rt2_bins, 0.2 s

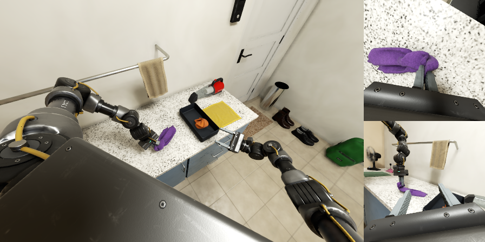R 539 -10 442, 0 100 9, 93 -3 38, 70. L 373 348 314, 17 -13 -98, -94 28 -20, 5. Base. Head 25 52. Camera 118 32 1042, 56 26 -79, 42 -91 0

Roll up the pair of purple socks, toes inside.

0 128 128 128 128 128 128 94 122 130 120 131 131 126 247 128 128 128 128 128
